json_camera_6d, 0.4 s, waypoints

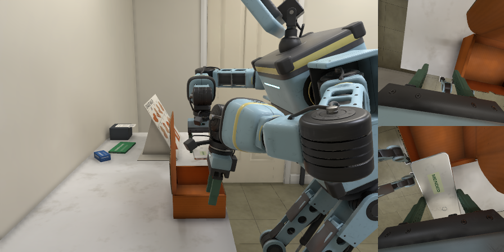R 52 91 1100, 1 97 23, -100 1 0, 75. L 60 182 753, -17 96 23, -1 -23 97, 60. Base. Camera 1223, -1 -97 -23
{"right": {"position": [0.052, 0.091, 1.100], "rotation": [0.007, 0.235, -0.972, -1.000, 0.011, -0.004], "gripper": 0.075}, "left": {"position": [0.060, 0.182, 0.753], "rotation": [-0.985, -0.164, -0.049, -0.010, -0.232, 0.973], "gripper": 0.060}, "base": [0.000, 0.000, 0.000]}

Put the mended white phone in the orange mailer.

{"right": {"position": [0.038, 0.145, 0.943], "rotation": [0.007, 0.229, -0.973, -1.000, 0.009, -0.005], "gripper": 0.065}, "left": {"position": [0.060, 0.181, 0.753], "rotation": [-0.985, -0.164, -0.049, -0.010, -0.233, 0.972], "gripper": 0.060}, "base": [0.000, 0.000, 0.000]}
